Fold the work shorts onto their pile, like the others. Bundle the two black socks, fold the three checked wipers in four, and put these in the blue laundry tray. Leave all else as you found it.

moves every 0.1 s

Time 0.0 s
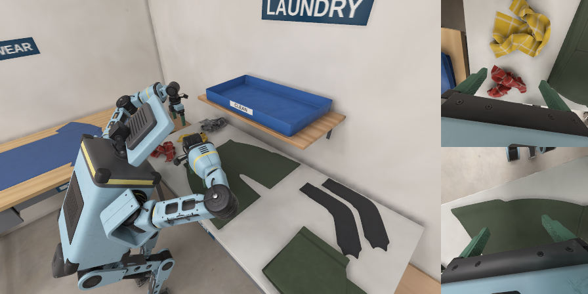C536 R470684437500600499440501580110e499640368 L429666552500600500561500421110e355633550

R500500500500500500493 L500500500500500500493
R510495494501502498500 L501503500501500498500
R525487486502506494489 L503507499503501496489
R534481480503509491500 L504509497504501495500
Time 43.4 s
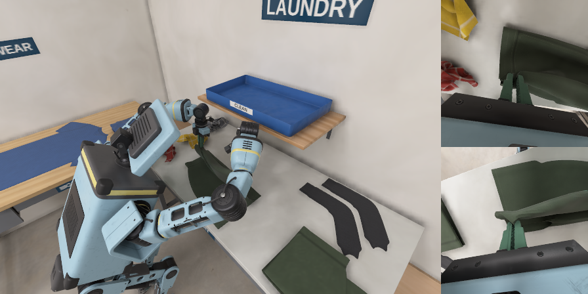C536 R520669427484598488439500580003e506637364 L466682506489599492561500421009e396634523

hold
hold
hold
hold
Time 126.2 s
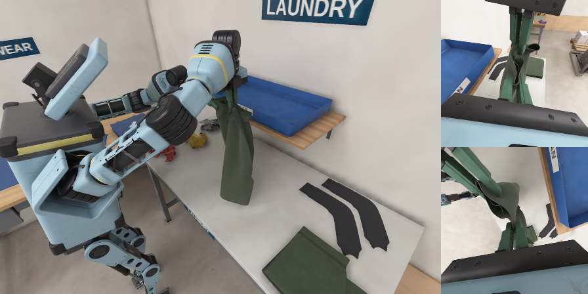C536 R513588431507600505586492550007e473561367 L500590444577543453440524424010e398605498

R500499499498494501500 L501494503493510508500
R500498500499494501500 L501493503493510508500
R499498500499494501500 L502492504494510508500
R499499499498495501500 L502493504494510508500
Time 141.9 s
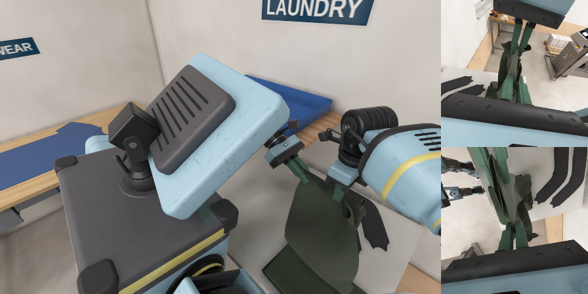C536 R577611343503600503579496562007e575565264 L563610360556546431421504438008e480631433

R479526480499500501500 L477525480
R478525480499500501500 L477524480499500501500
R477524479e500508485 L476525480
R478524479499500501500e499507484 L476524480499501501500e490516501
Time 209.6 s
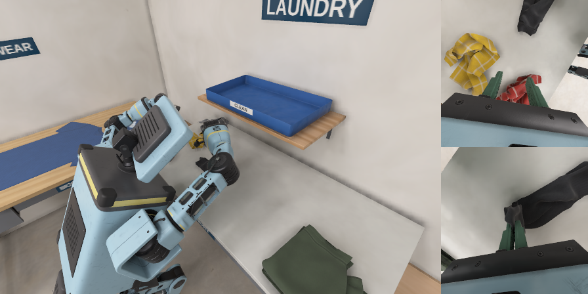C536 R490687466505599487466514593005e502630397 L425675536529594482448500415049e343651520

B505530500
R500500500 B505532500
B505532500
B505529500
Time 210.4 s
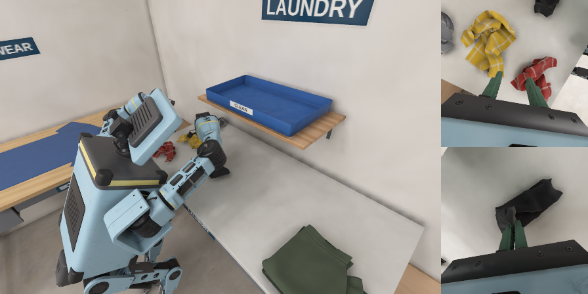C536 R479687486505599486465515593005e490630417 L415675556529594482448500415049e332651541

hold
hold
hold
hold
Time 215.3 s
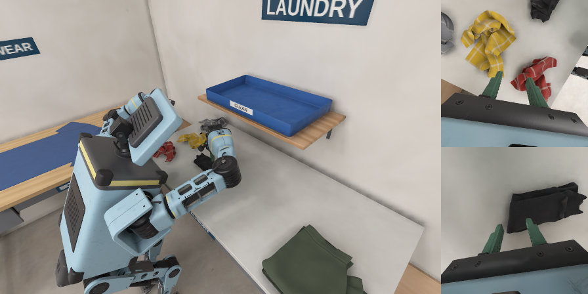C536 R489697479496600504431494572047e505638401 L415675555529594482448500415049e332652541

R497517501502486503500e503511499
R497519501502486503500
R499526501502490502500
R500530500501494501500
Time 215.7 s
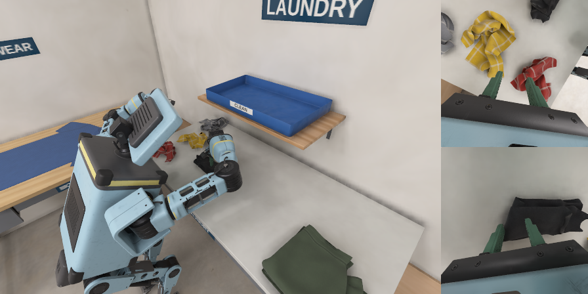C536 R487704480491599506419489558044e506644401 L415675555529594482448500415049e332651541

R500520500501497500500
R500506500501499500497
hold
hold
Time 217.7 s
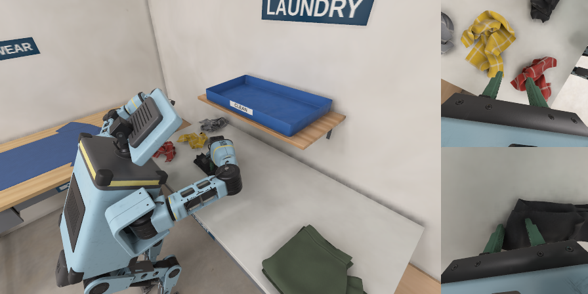C536 R487713480490599507417488555045e506648401 L415675555529594482448500415049e332652541

hold
hold
hold
R500503499500500500496
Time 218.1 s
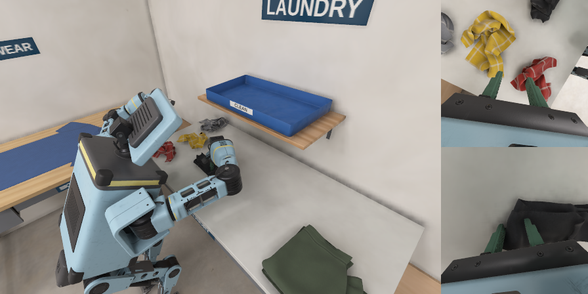C536 R487713480490599507417488555038e506648401 L415675555529594482448500415049e332652541

R500503500
R499503500500500500493
R499503500500500501500
R499504500500500501494
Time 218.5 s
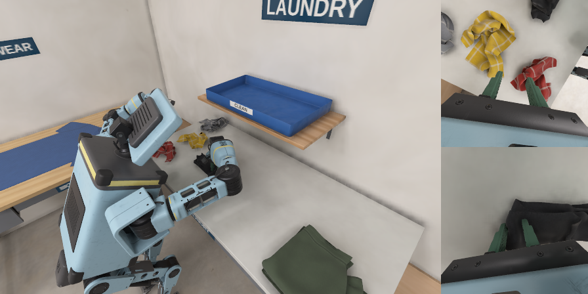C536 R487713480489599508417487555027e506648401 L415675555529594482448500415049e332651541

R499504500500500502500
R499504500501500502494
R499503501501500502500
R499503500501500502493
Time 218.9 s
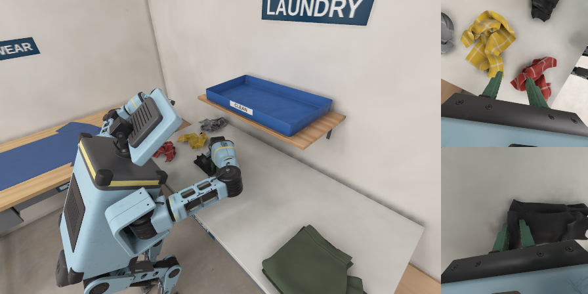C536 R486713481486599510418483554017e507649400 L415675555529594482448500415049e332652541

R499504500501500503500
R500504500501500504493
R500504500502500504500
R499504500502500503494
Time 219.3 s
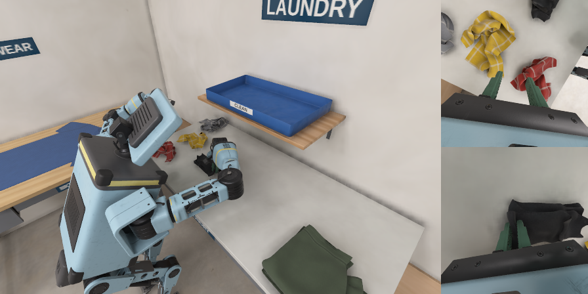C536 R486713481481597513419477554010e508651398 L415675555529594482448500415049e332652541

hold
R498504501500500500495
R498503501500500500495
R498503501499500500495
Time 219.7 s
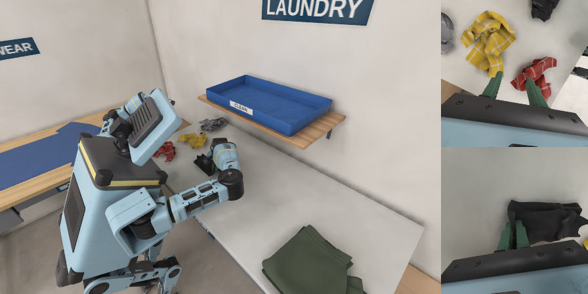C536 R485713481480597514419476554009e508651398 L415675555529594482448500415049e332652541

hold
hold
hold
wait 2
R498492503498502495500
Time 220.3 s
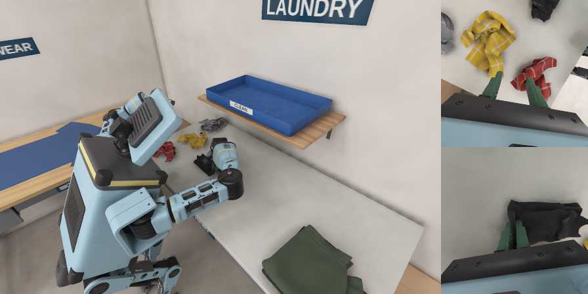C536 R485713481481597513419477555009e508651398 L415675555529594482448500415049e332651541

R497481506495505490500
R494476508494508489500
R492476509494511492500
R490478510493513494500
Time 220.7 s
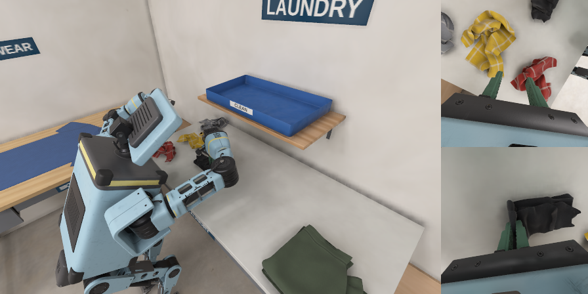C536 R483702485496600505426494567009e503642406 L415675555529594482448500415049e332651541

R489480511493512495500
R493488507496508497500
R497496502499503499500
hold
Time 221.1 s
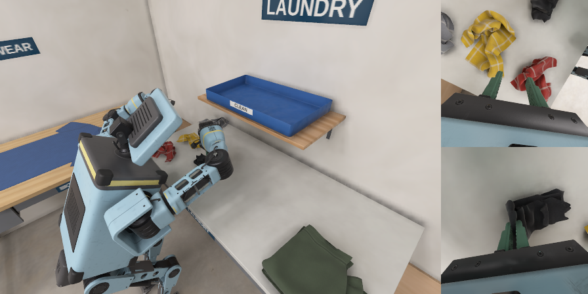C536 R480698487500600500432500573008e497638413 L415675555529594482448500415049e332651541

hold
hold
hold
B500502500
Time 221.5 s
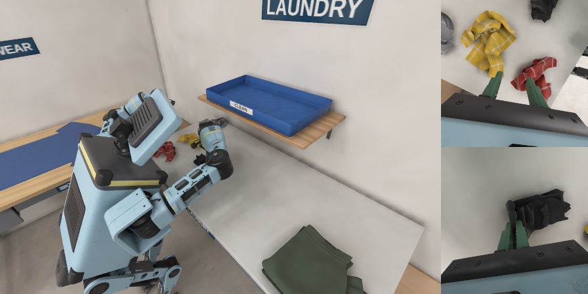C536 R480698487500600500432500573008e497638412 L415675555529594482448500415049e332651541

B500504500
B500506500
B500507500
B500508500
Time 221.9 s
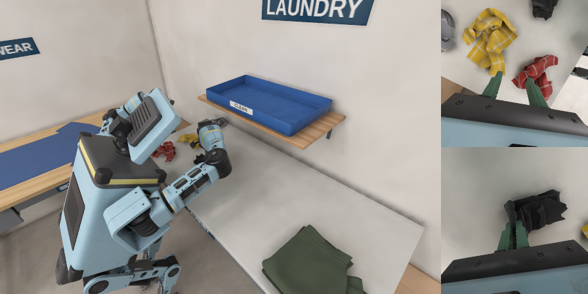C536 R478698490500600500432500573008e496638414 L413675557529594482448500415049e330651543

B500508500
B500509500
B500510500
B500510500
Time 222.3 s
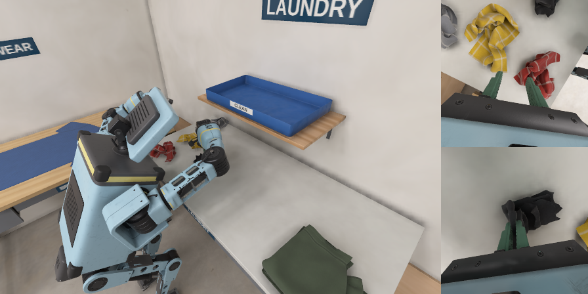C536 R476698493500600500432500573008e493638417 L411675561529594482448500415049e328651546

B500510500
B500510500
B500509500
B500508500
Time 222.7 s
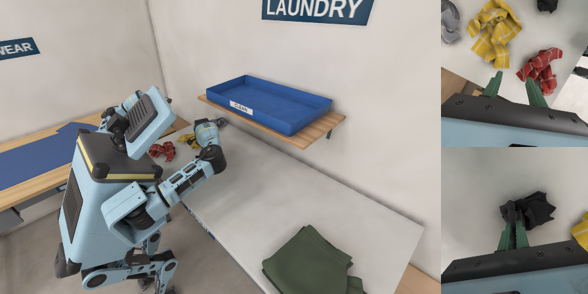C536 R473698496500600500432500573008e491638421 L408675564529594482448500415049e325651549

B500507500
B500506500
B500504500
hold
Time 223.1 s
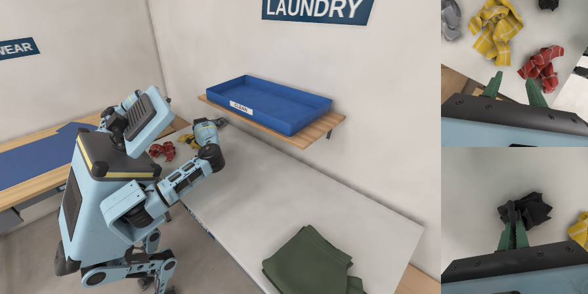C536 R472698498500600500432500573008e489638423 L407675566529594482448500415049e323651551

B500501500
B500505500
B500511500
B500514500
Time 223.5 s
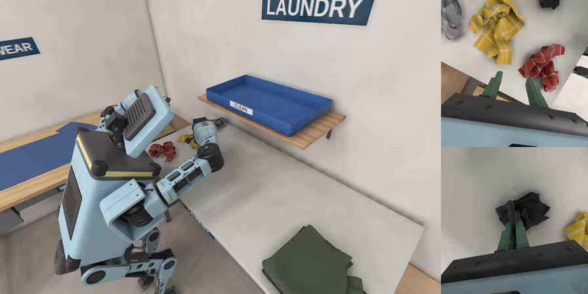C536 R470698500500600500432499573008e488638424 L405675568529594482448500415049e322651553

B500512500
hold
R502500499
hold
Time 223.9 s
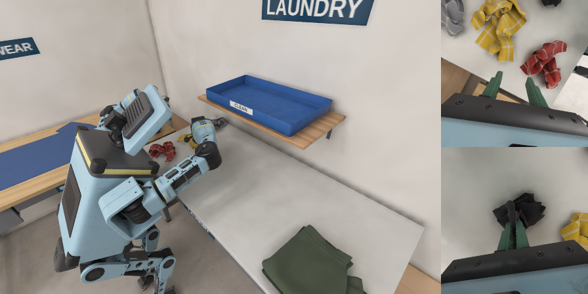C536 R469698502500600500432500573008e486638427 L404675570529594482448500415049e320652555

hold
hold
hold
hold
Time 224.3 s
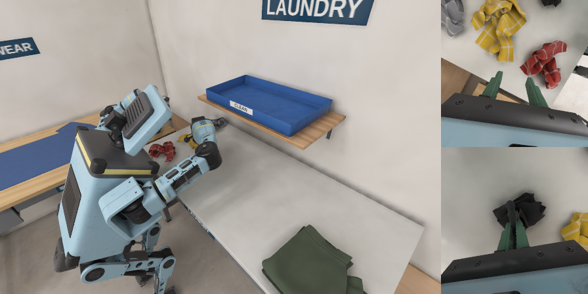C536 R469698502500600500432500573008e486638427 L403675570529594482448500415049e320652555

R497503503499506499500
R494507506497512497500
R493511507496514496500
R493513507497515496500
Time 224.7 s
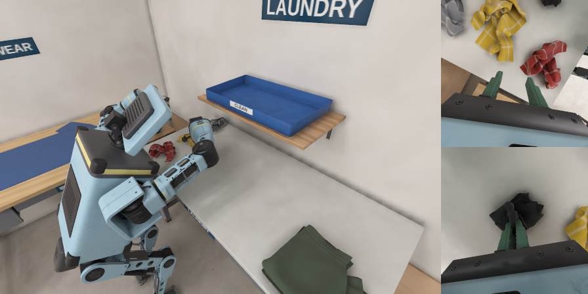C536 R466701504504600496445506583008e482639431 L403675570529594482448500415049e320651555

R494518507497515496500
R495520506498513497500
R497514504499508498500
hold
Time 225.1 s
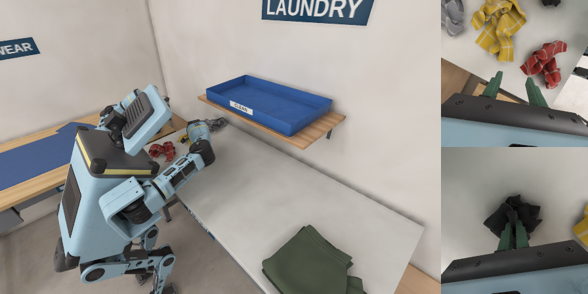C536 R465708507507599492459510591008e478642437 L403675570529594482448500415049e320651555

hold
hold
R498500502504498505516
R495499505507496508500
R492500509507495507500
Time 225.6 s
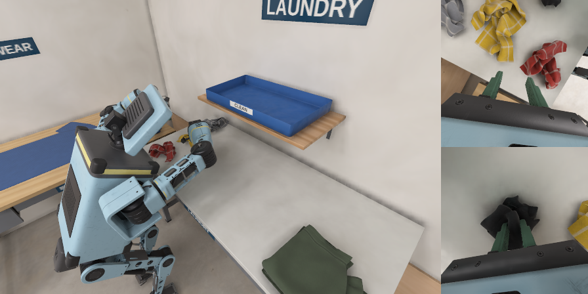C536 R464707508501600498456503590024e480643435 L403675570529594482448500415049e320652555

R487502514505495504500
R484502517503496503500
R484501515503497502505
R490495508502497502500
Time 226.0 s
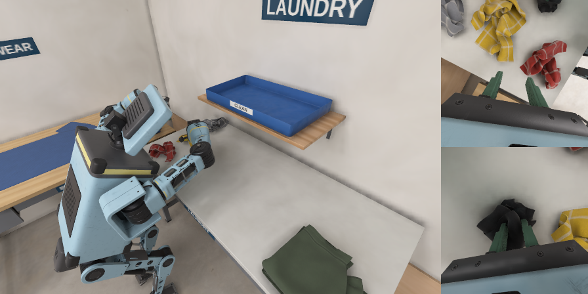C536 R458708514496600504451495587029e477645438 L403675570529594482448500415049e320652555

R497485500501498501506
R502472493
R504462488500500500507
R505461483499498499500
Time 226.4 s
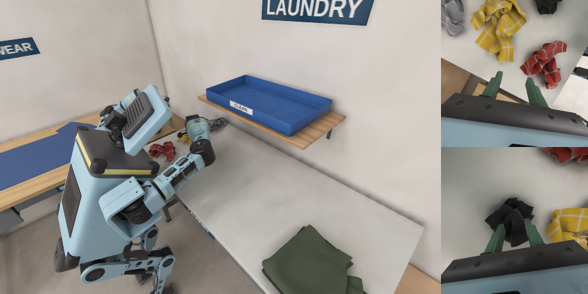C536 R458697512495600505449494586042e479640435 L403675570529594482448500415049e320651555

R507465478497497498507e508476484
R510467471496497497500e510475480
R511470469497497497500
R507481479498498498500
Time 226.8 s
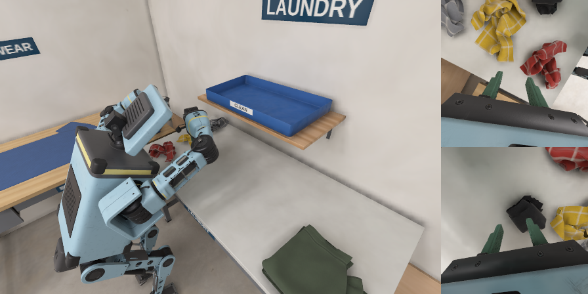C536 R461682500499600501445499584049e483630426 L403675570529594482448500415049e320652555

hold
hold
hold
hold
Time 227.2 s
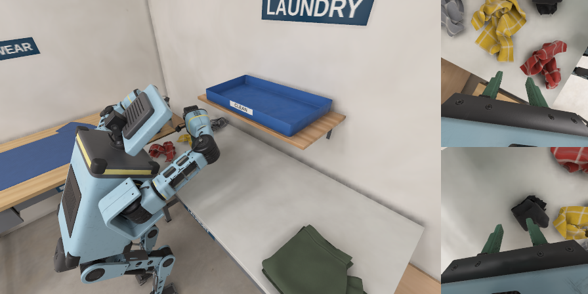C536 R462680499500600500445500583049e484629425 L403675570529594482448500415049e320652555

hold
R501500499 L501500499
R503500498 L504500498 B500501502
R505500495500501500500 L507500497500501500500 B500503504
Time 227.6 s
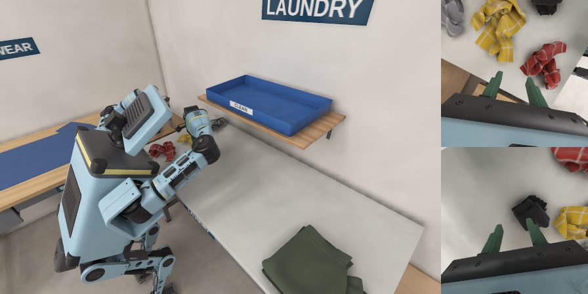C536 R462680498500600500444500583049e484629425 L404675569529594482448500415049e320652555

R507500492 L510500495500502500500 B500505507
R510500490500502500500 L513501493500502500500 B499507509
R512500487500502500500 L517500491500502500500 B499508511
R514500485500503500500 L520500490500502500500 B499510512
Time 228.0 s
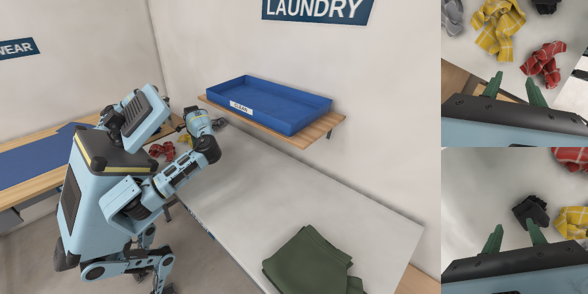C536 R462681498500600500445500583049e485629425 L404675569529594482447500415049e320652557

R516500483500503500500 L524500488500503500500 B499511514
R518500481499503500500 L525501487500503500500 B499512516
R520500479499503500500 L527500486500503500500 B499513518
R521500477500504500500e514498475 L530500485500504500500e525496504 B499514519
